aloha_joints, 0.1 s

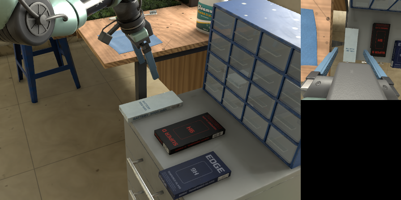R joints -27 24 -13 65 -5 -74 40, 501 267 156, 31 4 -95, 0 -100 -4, 80. Torso joints 664. Camera 169 -424 601, 36 72 -59, 90 -44 0
[-0.465, 0.419, -0.230, 1.143, -0.079, -1.286, 0.705, 1.00, 0.664]

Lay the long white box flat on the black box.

[-0.468, 0.418, -0.226, 1.141, -0.081, -1.282, 0.705, 1.00, 0.639]
